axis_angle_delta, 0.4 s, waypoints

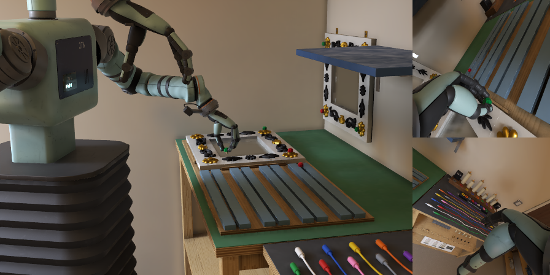R 398 -394 394, 0 0 -100, 100 0 0, 81, tips 13 -10 103, 18 89 104, 3 90 105. L 373 345 79, 1 0 -100, -100 3 -1, 9, tips 13 -28 104, 20 -50 105, 6 -49 105. Base. Camera 638 -1148 495, -21 95 -24, 98 21 -3

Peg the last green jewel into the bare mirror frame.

right position: -0.1 0.0 0.0
left position: -5.6 2.1 -1.5; rotation: -0.39 0.92 0.00 0.1; gripper: 0.0; thumb: 0.1 -0.9 -0.3; index: -0.1 0.4 -0.1; middle: 0.0 0.4 -0.2
base: 0.0 0.0 0.0
